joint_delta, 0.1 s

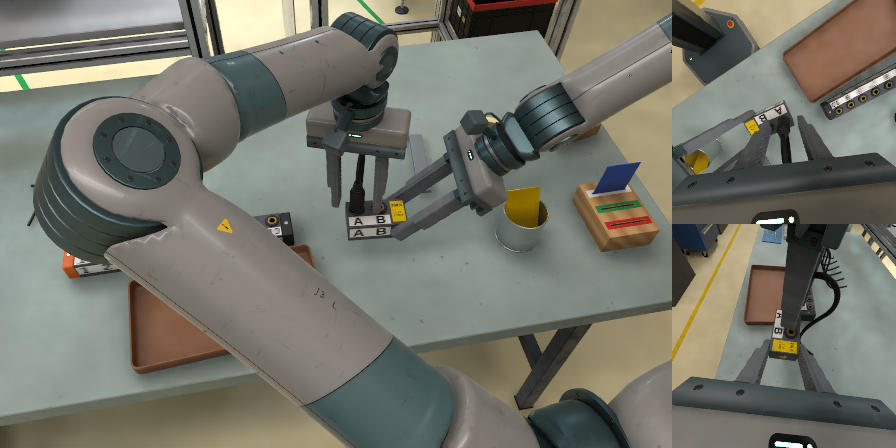R joints 121 9 -116 114 -94 18 33, 498 203 122, 11 70 -71, 99 -16 -1, 50. L joints -39 138 46 115 122 -73 28, 516 265 158, 0 -1 -100, 43 90 -1, 50. Torso joints 588. Camera -13 423 811, 60 -14 -79, -24 -97 -1

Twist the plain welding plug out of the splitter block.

R499502500501494498505490 L500499500500500500499460
